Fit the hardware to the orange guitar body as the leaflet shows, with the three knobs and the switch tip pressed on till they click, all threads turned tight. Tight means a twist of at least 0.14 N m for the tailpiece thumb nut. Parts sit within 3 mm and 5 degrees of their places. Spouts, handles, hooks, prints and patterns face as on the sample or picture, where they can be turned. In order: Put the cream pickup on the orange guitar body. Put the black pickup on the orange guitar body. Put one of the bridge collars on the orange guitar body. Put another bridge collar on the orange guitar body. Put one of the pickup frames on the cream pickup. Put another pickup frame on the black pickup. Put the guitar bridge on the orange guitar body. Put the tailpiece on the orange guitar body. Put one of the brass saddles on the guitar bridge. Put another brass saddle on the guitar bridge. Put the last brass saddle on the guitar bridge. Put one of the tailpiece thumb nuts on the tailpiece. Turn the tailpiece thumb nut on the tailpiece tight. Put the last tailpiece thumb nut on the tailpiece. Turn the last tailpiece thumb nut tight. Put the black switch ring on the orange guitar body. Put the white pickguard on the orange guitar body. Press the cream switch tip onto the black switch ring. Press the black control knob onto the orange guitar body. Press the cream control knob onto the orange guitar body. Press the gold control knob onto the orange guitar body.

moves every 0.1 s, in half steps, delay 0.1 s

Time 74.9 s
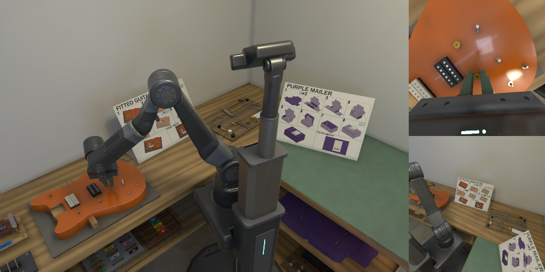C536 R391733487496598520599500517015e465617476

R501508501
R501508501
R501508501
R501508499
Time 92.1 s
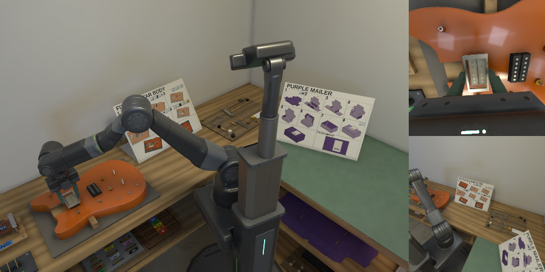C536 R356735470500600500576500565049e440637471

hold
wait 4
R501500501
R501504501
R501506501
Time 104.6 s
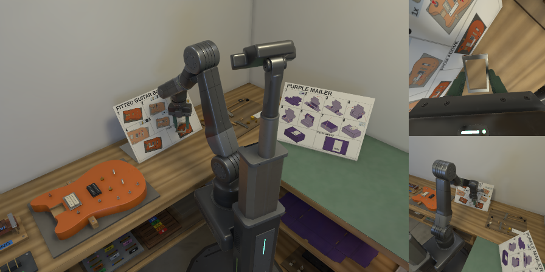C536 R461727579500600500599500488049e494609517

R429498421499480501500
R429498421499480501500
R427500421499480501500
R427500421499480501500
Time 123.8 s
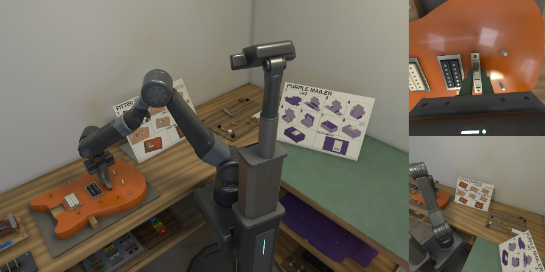C536 R385736494500600500577500564016e457620483

R503506500
R503506500
R501504501
hold
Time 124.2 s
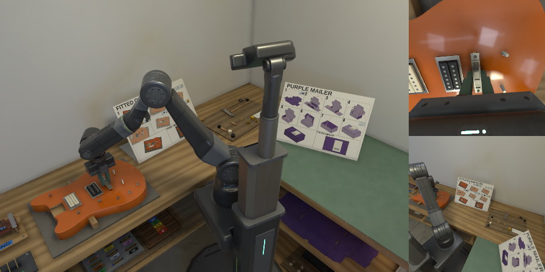C536 R385737494500600500577500564016e457621483

hold
R503500500500500500510
R503500500500500500508
hold
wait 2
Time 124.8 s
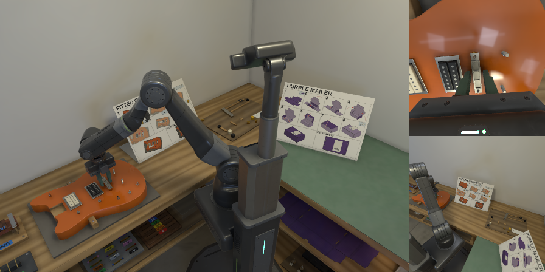C536 R385738494500600500577500564025e457621483

R500484500
R500464500
R503452500
R504454501
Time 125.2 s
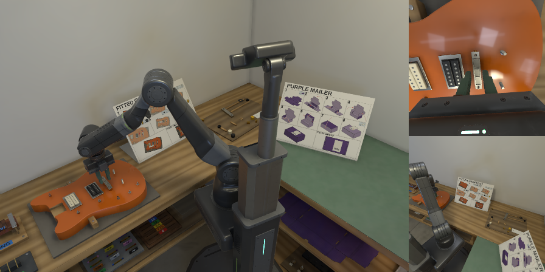C536 R385733494500600500577500564024e458620484

R512468513
R526486530
R546496553
R562498571500502500504
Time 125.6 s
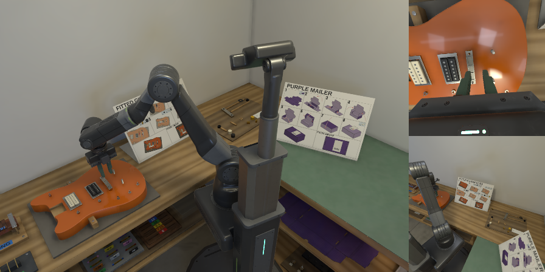C536 R389727499500600500577500564024e463617485

R569500578
R569500581500502500500
R569498581
R571498579500502500500
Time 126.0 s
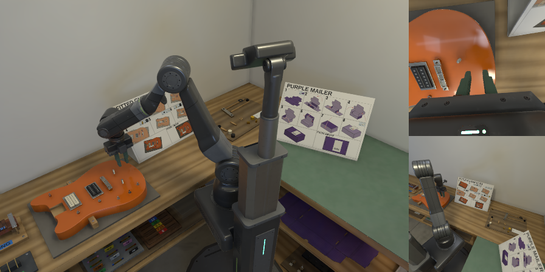C536 R403727516500600499578500563028e472612492

R571498579501504499500
R569498581
R571500579
R571500579500502500500
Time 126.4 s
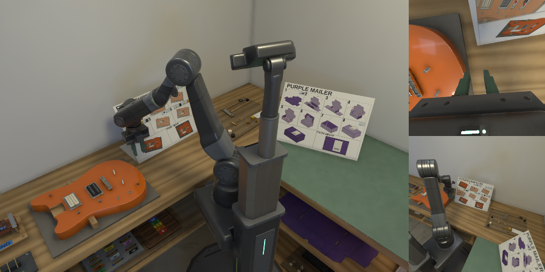C536 R418727533500600500579500562028e479609498

R571498579
R571498579503502500500
R571498579503502500500
R571498579
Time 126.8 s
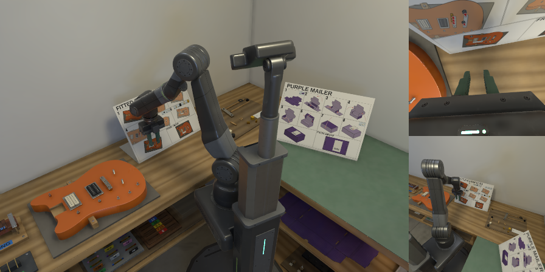C536 R434727551500600500580500561028e486608504

R569498581500502500500
R569498581501504499500
R571500579
R571500579
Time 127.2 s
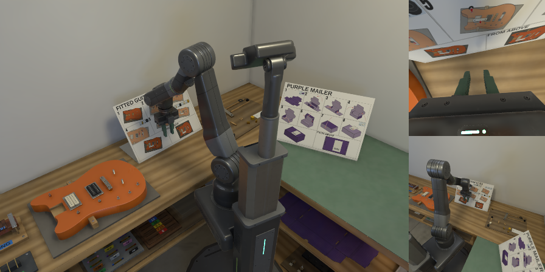C536 R449727569500600500581500559028e490608511

R569498581500502500500
R568498579
R569500578501502499500
R569500578501502499500
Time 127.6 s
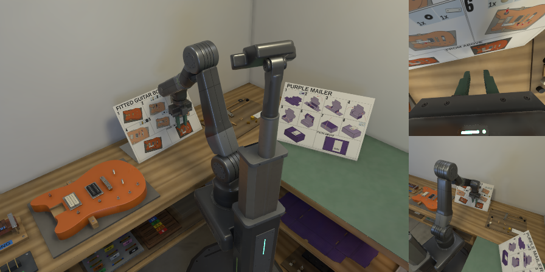C536 R464727586500600499581501558028e493609520

R569498581501502499500
R569498581
R569498578501502499500
R569498578
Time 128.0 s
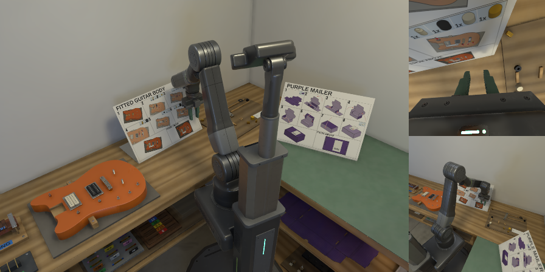C536 R479727604500600500582500557028e496613530

R569498578500504500500
R569500578
R569500578
R568498576501502499500
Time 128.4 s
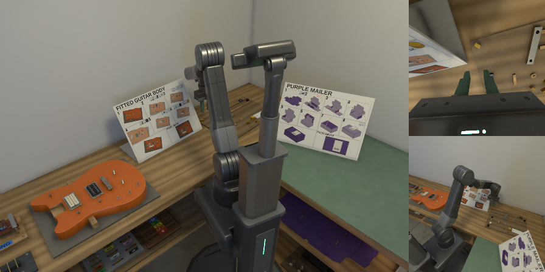C536 R495727622500600499583501555028e501618542

R568498576
R569498578503502500500
R569508578
R568524576500502500500
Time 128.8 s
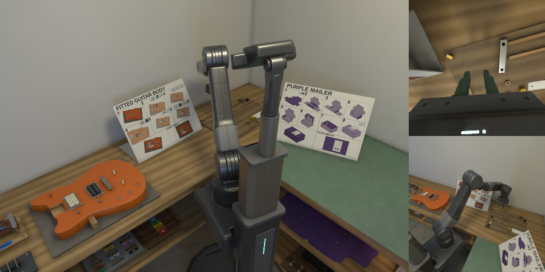C536 R510727639500600500584500554028e506625555

R557542565
R543554550501502499500
R525546529
R510530510
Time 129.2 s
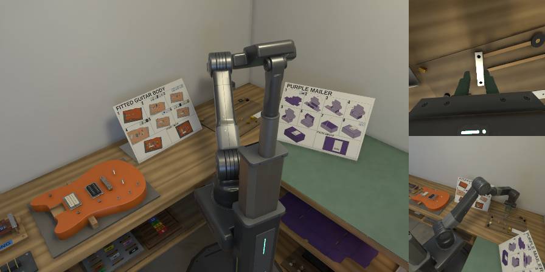C536 R521737652500600499585500553028e511638568

R501512499
hold
hold
R499498499
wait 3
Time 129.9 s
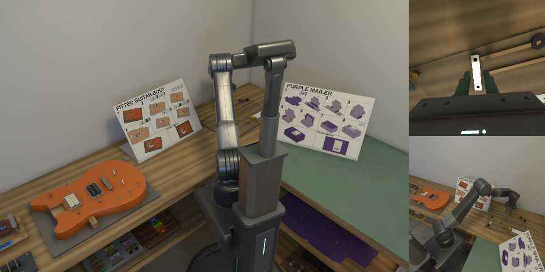C536 R522740653500600500585500553028e512640570

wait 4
R499498496
R497498494
hold
R497498497
hold
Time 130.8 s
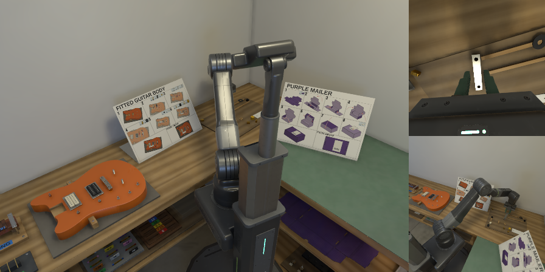C536 R522740653500600500585500553028e512640570

hold
R500500497
R500504497
R500514497
R500528497
R500536497
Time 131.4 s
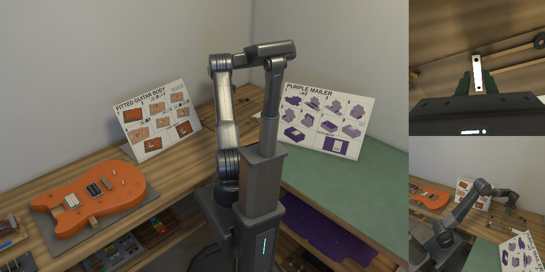C536 R522742653500600500585500553028e512640571

R501536499
R500526497
R500516497
R499506499
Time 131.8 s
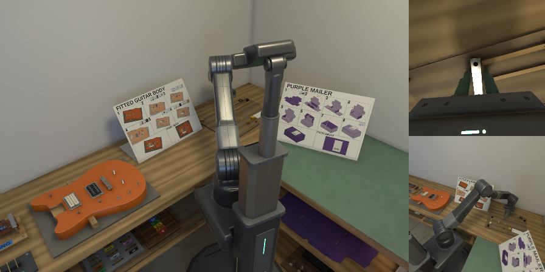C536 R522749653500600500585500553028e512643573

hold
hold
R499498496500500500472
hold
hold
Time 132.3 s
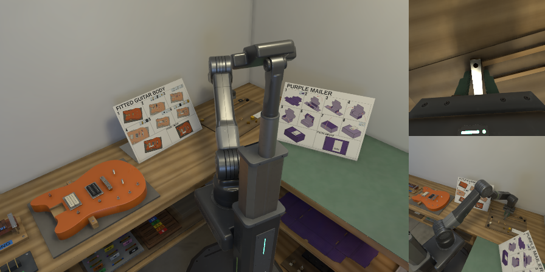C536 R522750653500600500585500553028e512644574

hold
hold
R499490499
R499476499
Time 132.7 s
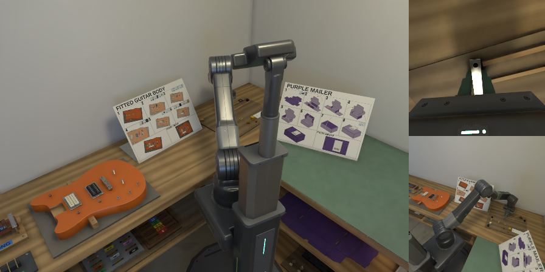C536 R522750653500600500585500553019e512644574

R500450497
R499422496
R488408479
R474412456
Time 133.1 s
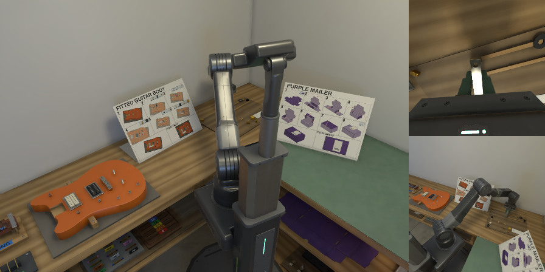C536 R522738652500600500585500553019e512640570

R457436433500498500500
R445468414
R437490405
R435496407500498500500
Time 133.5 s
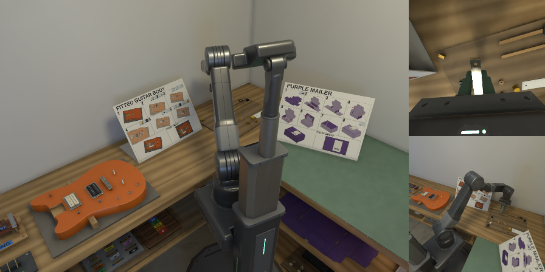C536 R512727637500600500584500554019e509626556

R434498408500496500500
R432498410
R430498410499498501500
R430498410499498501500
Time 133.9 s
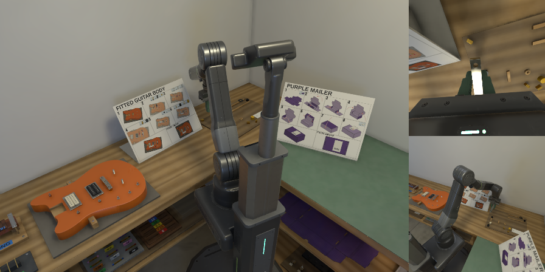C536 R497727617500600501583499555019e503617542

R430500412
R428498414499496501500
R427498415
R427498415500498500500
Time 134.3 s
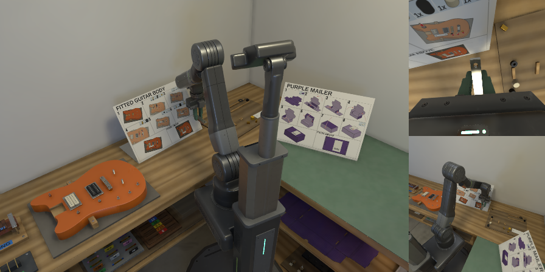C536 R481727598500600500582500557019e499611529

R424500415500498500500
R424500415
R424498418499498501500
R422498419499496501500
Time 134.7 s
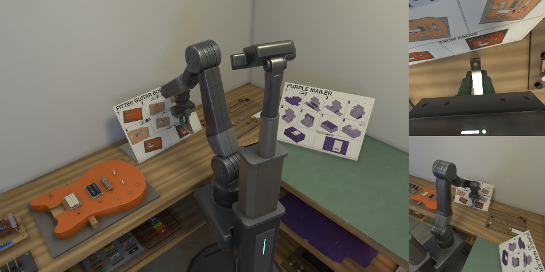C536 R464727579501600501581499558019e495608518

R422498419
R422498419499498501500
R422498419499498501500
R421500421500498500500
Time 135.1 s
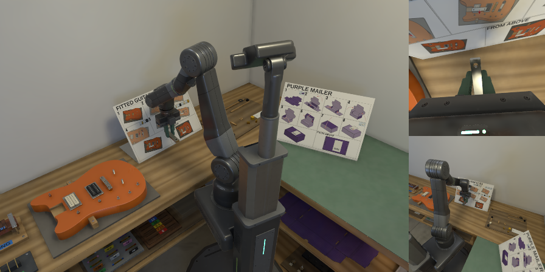C536 R447727562500600500580500560019e492607509

R421500421500498500500
R421498421499496501500
R421498421
R421498421499498501500
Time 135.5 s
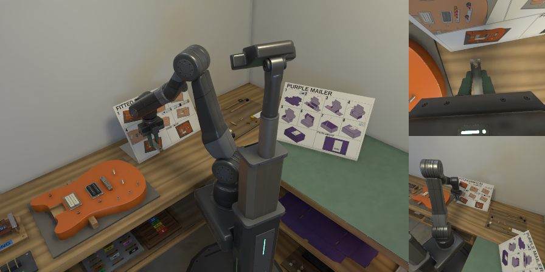C536 R430727544501600501579499561019e486608503

R421500421499498501500
R421498421499498501500
R422498419499498501500
R422500419499496501500
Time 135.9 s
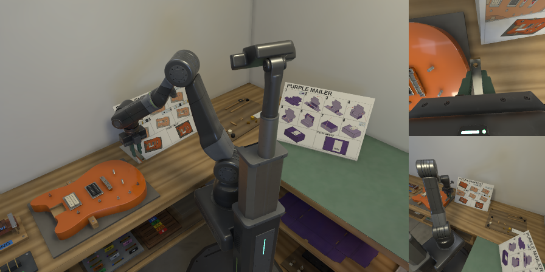C536 R412727527500600500578499562019e478610497

R425506422
R431512425500498500500
R447516440
R470520463
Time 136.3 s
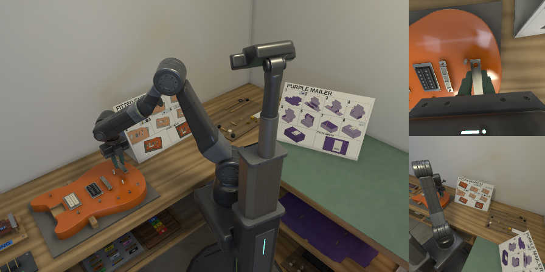C536 R396729510501600501577499564019e468614491

R488514484
R496504496
R500500500
hold
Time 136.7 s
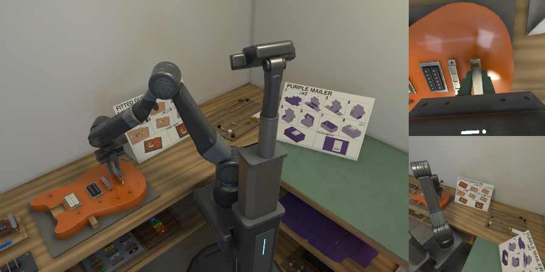C536 R393732506500600500577500564019e464616489

hold
hold
hold
R506498503
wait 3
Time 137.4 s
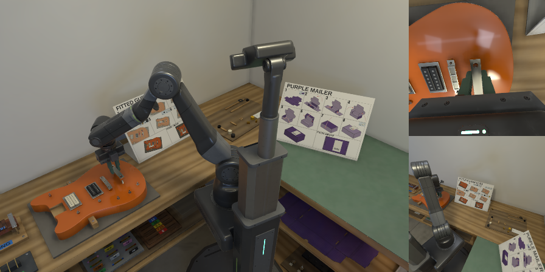C536 R394732507500600500577500564019e464616489

hold
R503502500
R503506500
R501508499
R501508499
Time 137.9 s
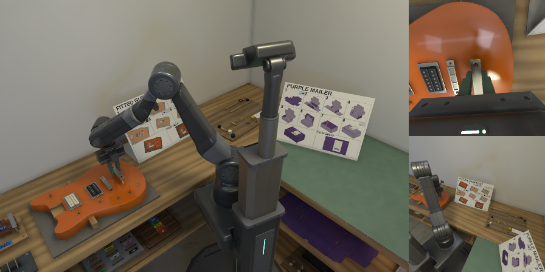C536 R394733507500600500577500564019e464616489

R503508500
R503508500
R503508500
R503508500
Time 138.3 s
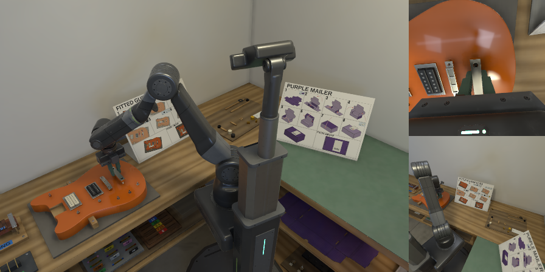C536 R394735506500600500577500564019e463617489

R501508501
R501508501
R501508501
R501508499
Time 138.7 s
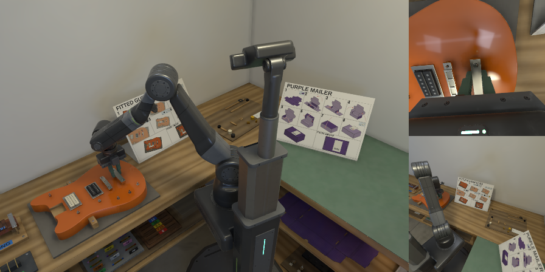C536 R394737507500600500577500564019e461618489

R501508499
R503506500
hold
R501500501
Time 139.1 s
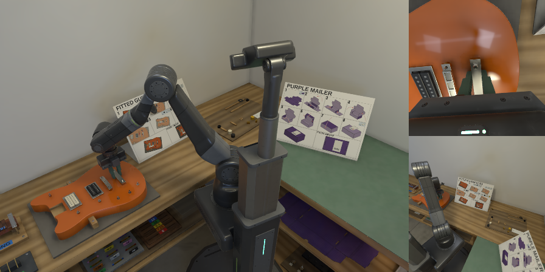C536 R394739507500600500577500564019e460618489

hold
hold
R503500500500500500510
R503500500500500500508
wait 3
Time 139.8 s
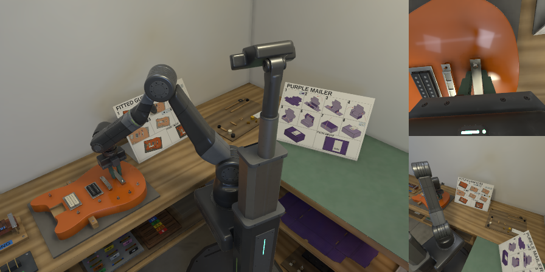C536 R394739507501600500577499564028e460618489

hold
R500488500
R500470500
R503454500
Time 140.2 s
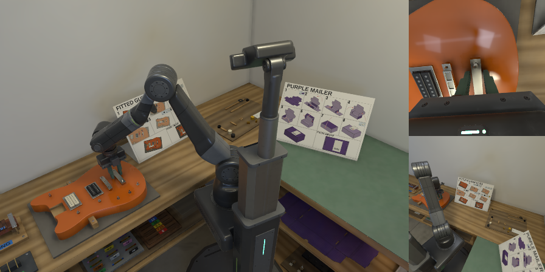C536 R394738507501600500577499564027e461618489

R504444501
R515452510500498500500
R535476525500494500500
R559494541500492500500
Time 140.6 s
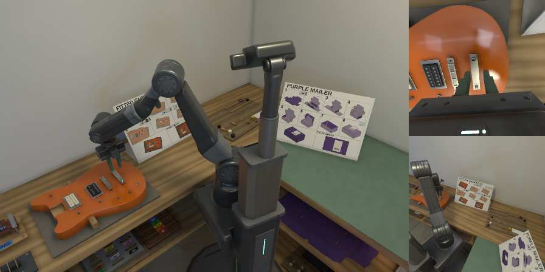C536 R395728507500600500576500564027e467614489

R577498554500490500500
R588498563500490500491
R591498565500490500500
R589498564500488500500
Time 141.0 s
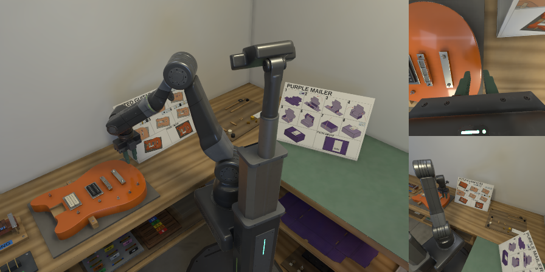C536 R413727520500600500571500570025e477610493

R589498564500488500500
R589500564500488500500
R592500564501490499500
R591498565501490499500
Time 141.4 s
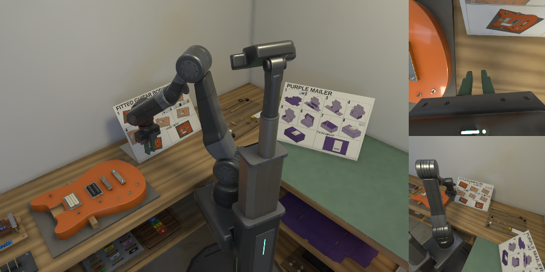C536 R432727534500600499564501577018e488606497

R589498564501488499500
R589498564501488499500
R591498565501488499500
R591500565501488499500
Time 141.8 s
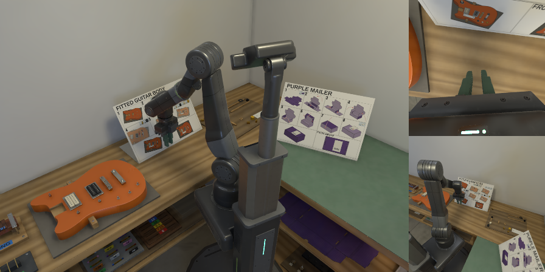C536 R452727548500600500557500582018e497604500

R588500565501490499500
R588500565501490499500
R591498565500488500500
R591498565500488500500
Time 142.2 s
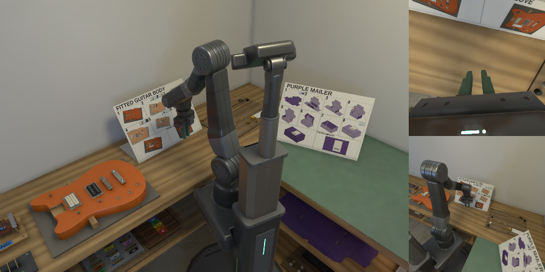C536 R471727562500600500550500586018e502604504

R589500567501488499500
R588500565503488497500
R588498565501490499500
R589498567501490499500
